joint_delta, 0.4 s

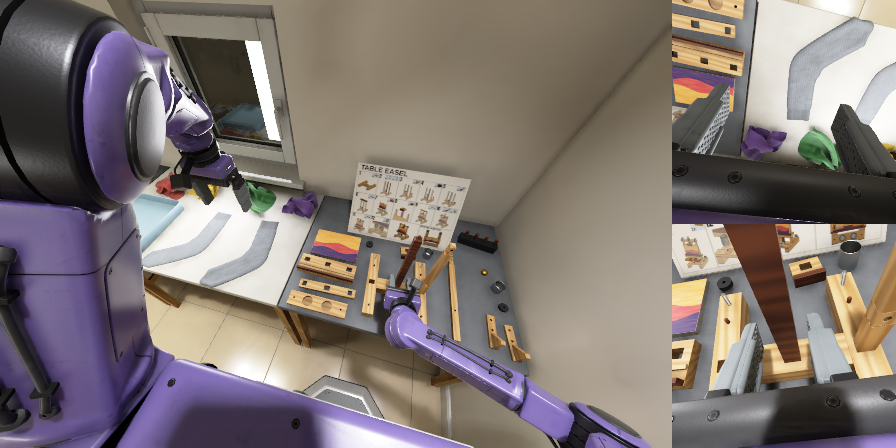R joints 27 40 105 113 -49 81 64, 493 -108 107, 87 0 -49, 0 -100 1, 42. L joints 158 -15 -32 109 48 -73 -19, 447 370 404, 0 0 -100, 0 100 0, 94. Torso joints 816. Base. Camera 125 18 788, 63 15 -77, 23 -97 0

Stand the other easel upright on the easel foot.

R490515490543475538486500 L501500500501500500500500 B500500500
